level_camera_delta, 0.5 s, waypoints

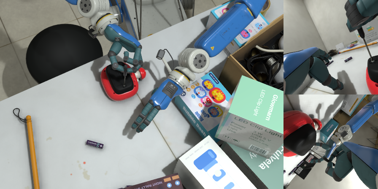R 22 1156 631, -3 16 -99, 100 2 -3, 0, tips 17 37 106, 19 54 108, 7 45 63. L 69 1239 533, -53 76 -38, 28 58 77, 85, tips 15 3 124, 21 -97 125, 4 -97 125. Base. Camera 1289, 5 90 44, 100 -6 0

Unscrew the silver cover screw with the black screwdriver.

R502502500500456500500t503514493i503485489m500500500 L500500500 B500500500
